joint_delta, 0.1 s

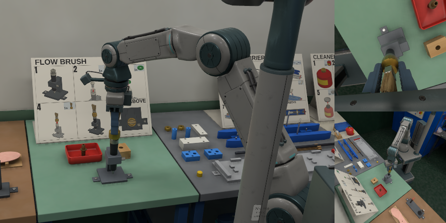R joints -44 32 -2 79 0 70 136, 481 385 172, 0 -1 -100, 100 -7 0, 28. Torso joints 490. Base. Camera -717 408 730, 91 -13 -38, -11 -99 8

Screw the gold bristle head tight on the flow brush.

R499500498500500500507472 B500500500
